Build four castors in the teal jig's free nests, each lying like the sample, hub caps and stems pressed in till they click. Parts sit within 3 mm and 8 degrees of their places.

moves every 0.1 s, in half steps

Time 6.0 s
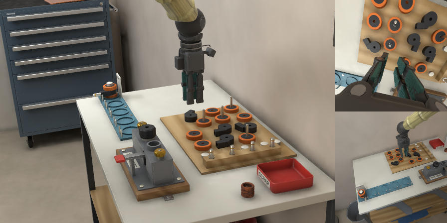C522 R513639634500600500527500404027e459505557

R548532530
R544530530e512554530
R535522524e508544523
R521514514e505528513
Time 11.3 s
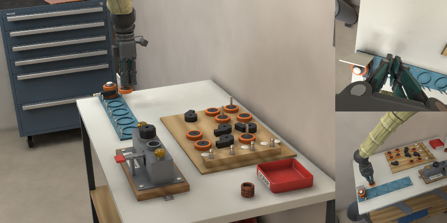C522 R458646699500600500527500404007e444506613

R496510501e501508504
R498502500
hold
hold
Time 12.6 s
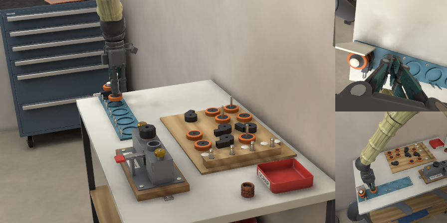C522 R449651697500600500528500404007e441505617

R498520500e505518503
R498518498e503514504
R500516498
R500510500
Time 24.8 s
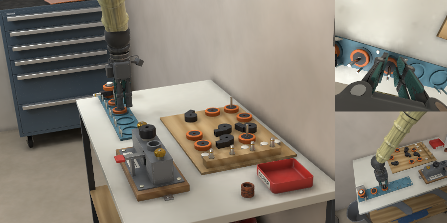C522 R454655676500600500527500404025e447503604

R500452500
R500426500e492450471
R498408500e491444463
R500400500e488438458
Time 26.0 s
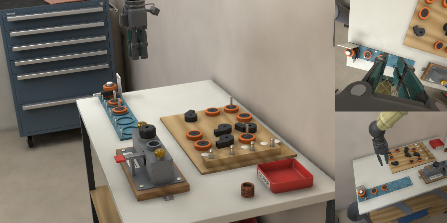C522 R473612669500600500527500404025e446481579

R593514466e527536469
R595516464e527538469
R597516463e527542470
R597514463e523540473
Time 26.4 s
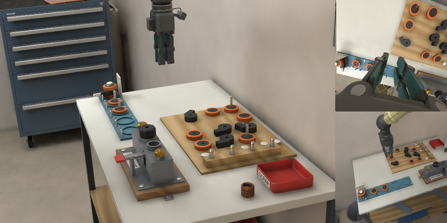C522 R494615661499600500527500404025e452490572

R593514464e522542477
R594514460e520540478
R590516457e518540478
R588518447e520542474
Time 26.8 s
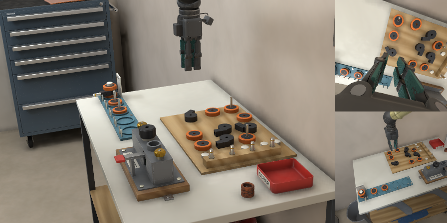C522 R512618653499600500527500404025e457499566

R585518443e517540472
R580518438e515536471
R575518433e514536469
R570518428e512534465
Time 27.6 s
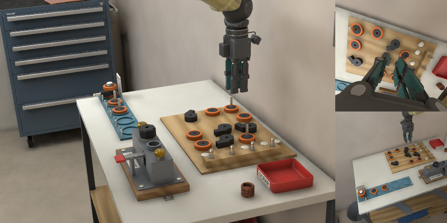C522 R545628619499600500527501404025e462516551

R540528431
R534546441
R528560456
R515568473
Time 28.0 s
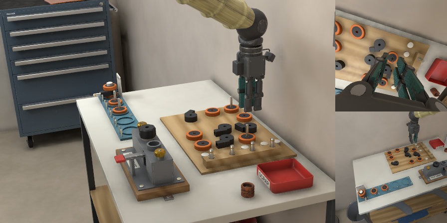C522 R552639608499600500527501404025e464525547

R506558489
R502534498
R498512502
R498500502
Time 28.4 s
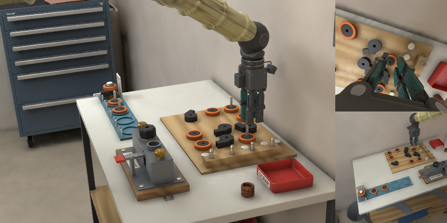C522 R552645607500600500527500404025e465531548

hold
hold
hold
R498500500
hold
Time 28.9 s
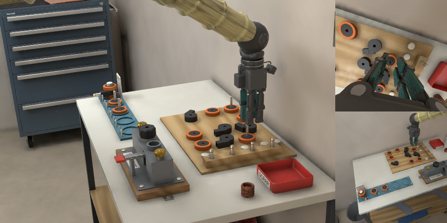C522 R552646607500600500527500404025e465530548

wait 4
R498498502
hold
hold
hold
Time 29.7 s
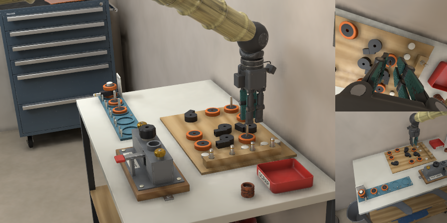C522 R552645607500600500527500404025e465530548

R500516502e502518500
R502532502
R500540500
R500534500500498498500
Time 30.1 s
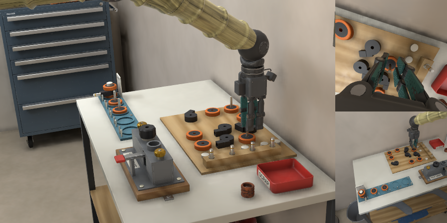C522 R553652607500600500527500404025e465535549

R498522500
R498514500
hold
R500502500
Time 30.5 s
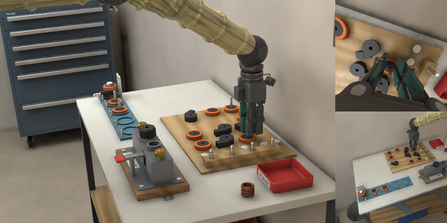C522 R552655607500600500528500404025e465537550

R500498500500500500475
hold
hold
hold
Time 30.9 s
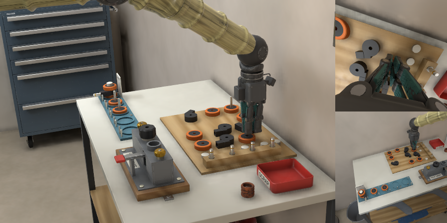C522 R552655607500600500528500404007e465537550

hold
hold
R498478500
R496456503
R485446509
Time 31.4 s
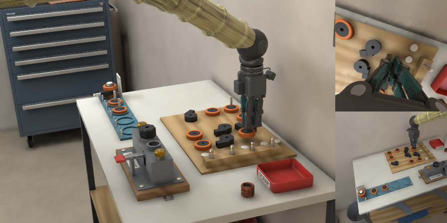C522 R552649607501600500528500404007e465534549

R471454518e495458487
R457470529
R444486537
R431494544
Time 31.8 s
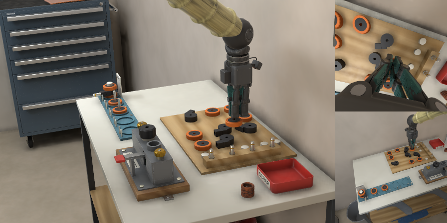C522 R542644614501600500528500404007e464524548

R420496550e494460511
R413496555e492462514
R413498555e492462520
R412498553e491462526
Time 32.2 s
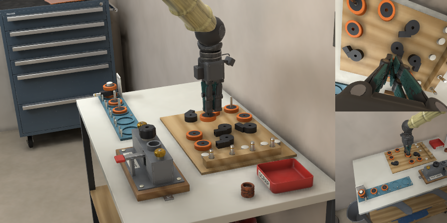C522 R523643626501600500528500404007e462515551

R413498555e491466530
R413498555e490468532
R413496555e489468539
R412498553e487470541
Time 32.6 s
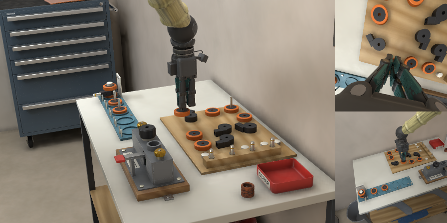C522 R504643637501600500528500404007e460507559

R412498553e488474545
R413498555e485472550
R413498555e483472552
R413498555e482474554
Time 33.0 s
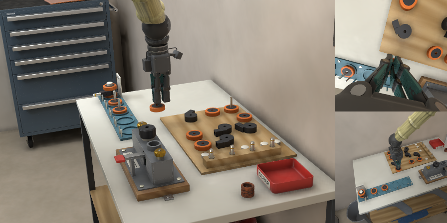C522 R485643649501600500528500404007e456500570

R420498550e483480552
R432500541
R449504532
R465516521
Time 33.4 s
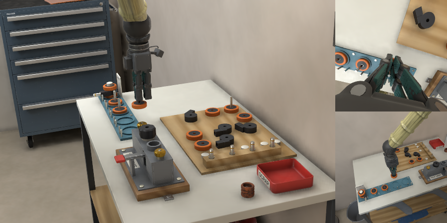C522 R471644658501600500528500404007e453496581

R480526512
R491522506
R498510502
R500502500
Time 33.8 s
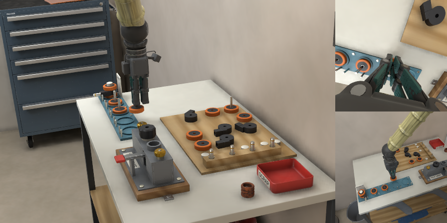C522 R470648659500600500528500404007e453498584

hold
hold
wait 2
R483502495
R468506492e495492505
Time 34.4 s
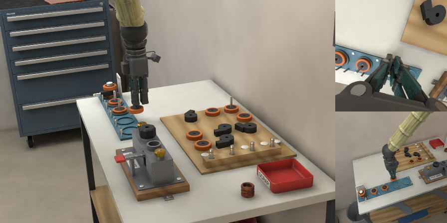C522 R468648659500600500528500404007e452498585

R462506491500502500500e495492505
R461506489e493490507
R472510491e494494511
R483516495e498504513
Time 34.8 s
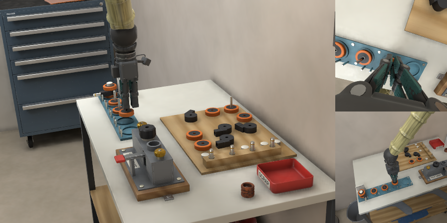C522 R461650657501600500527500404007e451496587

R491520498e502512510
R498522500e503514507
R500520500e503514507
R500516500e501510508
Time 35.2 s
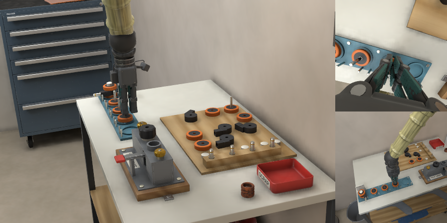C522 R460655656500600500527500404007e451499589

R498510500e501506504
Re500502502
hold
hold
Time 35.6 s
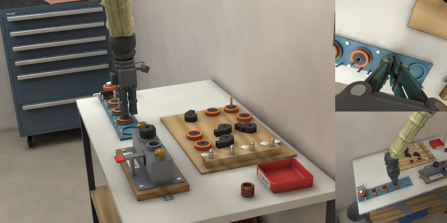C522 R460656656500600500527500404007e452499589

R500502500500500500518
hold
hold
hold
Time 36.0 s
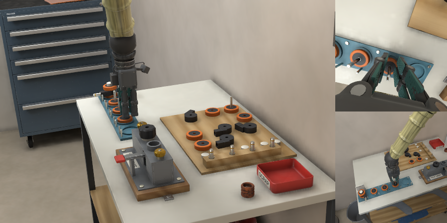C522 R460656656500600500527500404025e452500589

hold
hold
R500478500
R500452500
R500424500
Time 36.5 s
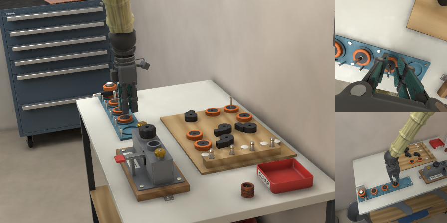C522 R460653656500600500527500404025e451496588

R498406500e486442456
R500398502e486442448
R502396502e483442450
R508402500e483450454
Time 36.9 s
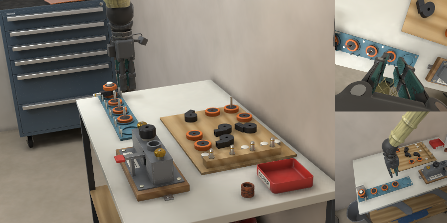C522 R460630656501600500527500404025e447482578

R517412503e486462458
R540432507500510502500e494480467
R563450511500520502500e502496479
R580478511498526500500e511516496
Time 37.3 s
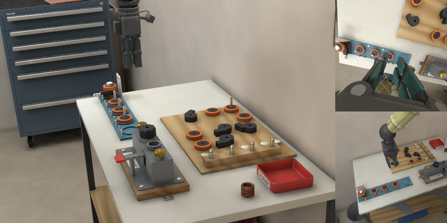C522 R468614657500600500520500402025e445477571

R588500514498528500500e516530509
R592516515500528500500e519540517
R598520514500530498500e522546520
R602524513500532498500e523552524
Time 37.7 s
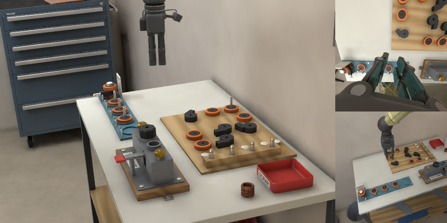C522 R488615660499600500498500400025e449486574

R602524513500532498500e521556527
R602526513500532498500
R602528513500532498500
R601530509502534498500
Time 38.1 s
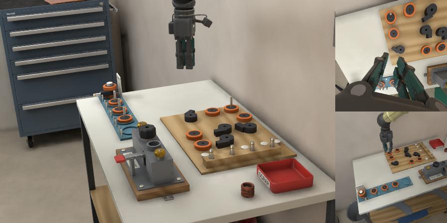C522 R511621663499600499474499404025e454499580

R599532506502538498500e516570530
R592536501499550496500e515574534
R584538501499558496500
R575538498500562498500
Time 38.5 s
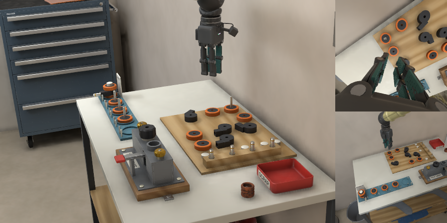C522 R531628663499600500442499419025e457515587

R570540495500564498500
R559546491499560496500
R545552491499552496500
R528556495500532498500
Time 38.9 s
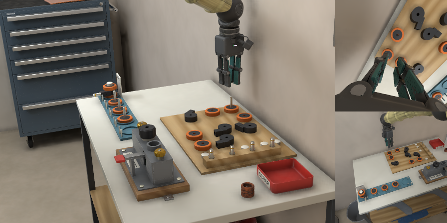C522 R544637662499600500412499452025e458531595

R514554497500512498500
R504536499
R500514500
R500502500
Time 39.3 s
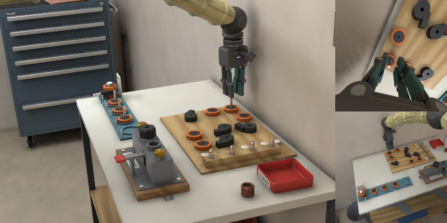C522 R546645661500600500410500457025e457539597

hold
R500502500
hold
hold
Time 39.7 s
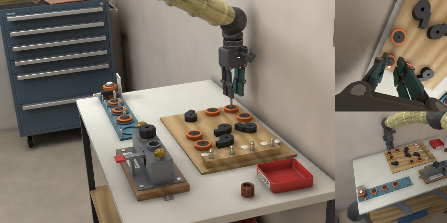C522 R546646661500600500410500457025e457539597

hold
R500516500
R502532502
R500540502e500540502
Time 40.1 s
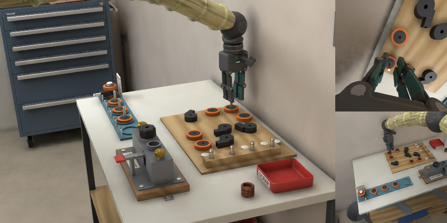C522 R547650661500600500410500457025e457543598

R500532502
R500524498
R500512500
R498508502
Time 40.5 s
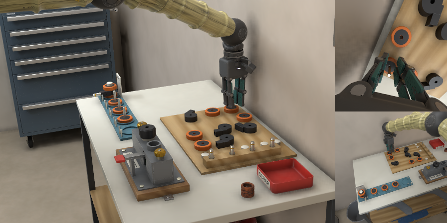C522 R547655661500600500410500457025e457548598

hold
R500500500
R500498498500500500475
hold
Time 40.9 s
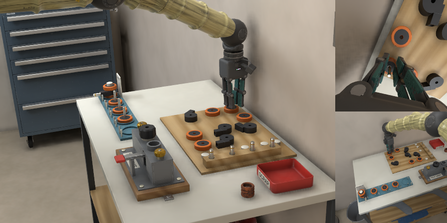C522 R547655661500600500410500457013e457549598

hold
hold
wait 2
R498482500
R496466499500498500500
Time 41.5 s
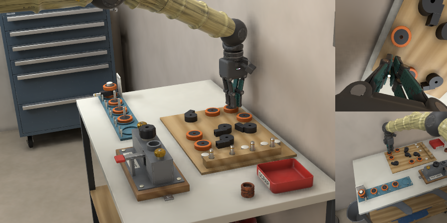C522 R546654661500600500410500457007e457547598

R485464495500492500500
R470476489500482500500
R452484485500472500500
R435488480500464502500
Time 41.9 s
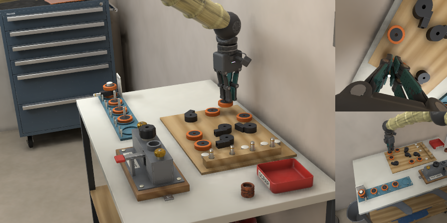C522 R540649659501600500416501445007e458533593

R418490473500456502500e506418446
R407490471500448502500e504422444
R405490469500446502500e501430449
R403490469498446502500e497438454
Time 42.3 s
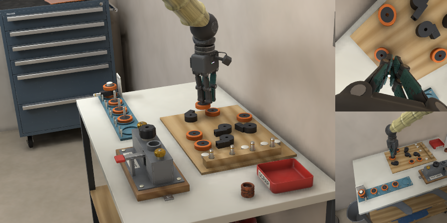C522 R521647653501600500442501419007e459515582

R405488471498446502500
R405490469500446502500
R405490469500446502500e493452461
R405490469498446502500e493458463
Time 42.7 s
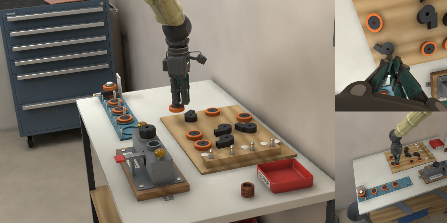C522 R500645647501600501479501402007e457503573

R405492469498446502500e490460469
R411492472500450502500e491466473
R424494476500458502500e492474479
R442500482498466502500e495484487
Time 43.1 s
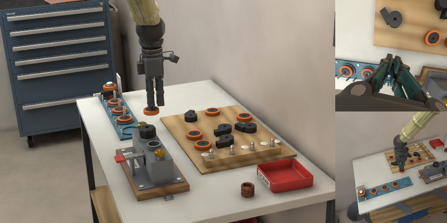C522 R481643641501600501516501401007e454494568

R463514489498478500500e500498498
R480526494500488500500
R491522498
R496510499
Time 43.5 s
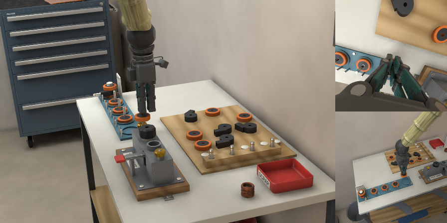C522 R475647639500600500527500404007e455495568

R498502500
hold
R500500502
hold
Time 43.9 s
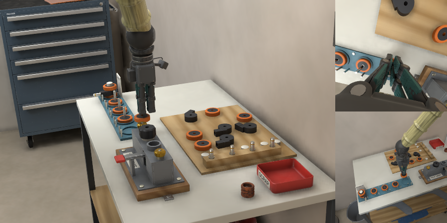C522 R475648639500600500527500404007e455495568

R500500500
hold
hold
R483502497
R468506492
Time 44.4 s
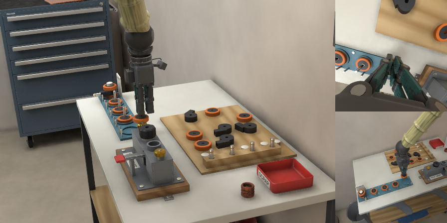C522 R473648638500600500527500404007e454495569

R461506489
R463506489498500500500e494490509
R472510493e499500506
R483516495e502506510
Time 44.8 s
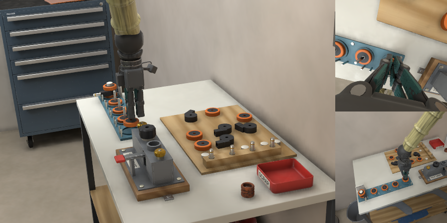C522 R466650636500600500527500404007e453493572

R491520498500500502500e502510512
R496522501e504514509
R500520500e504514509
R502516500e503510507
